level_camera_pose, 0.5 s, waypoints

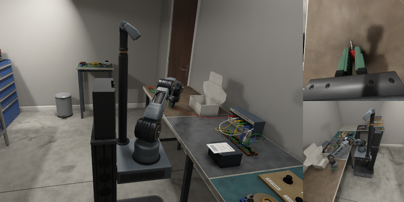R 199 581 1495, -17 97 17, 69 -1 72, 10. Base. Camera 598, 2 35 94, 100 -6 0
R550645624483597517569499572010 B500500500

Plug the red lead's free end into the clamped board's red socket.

R557630614496600505565499576000
